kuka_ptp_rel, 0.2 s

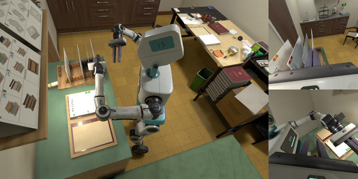R joints 75 67 -38 116 -37 75 -4, 328 -116 385, -8 89 -45, 88 -15 -46, 30. L joints 90 13 -82 92 -107 33 19, 518 -216 280, 33 -86 -40, -93 -36 0, 2. Torso joints 374. Base. Camera 244 692 1151, -6 -59 -80, -99 -5 12

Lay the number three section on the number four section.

R: PTP_REL {A1 0.06, A2 -0.07, A3 -0.03, A4 0.00, A5 -0.05, A6 -0.01, A7 0.08}
L: PTP_REL {A1 0.67, A2 1.62, A3 2.22, A4 1.74, A5 0.08, A6 -0.40, A7 0.59}
L: GRIP(1.1)
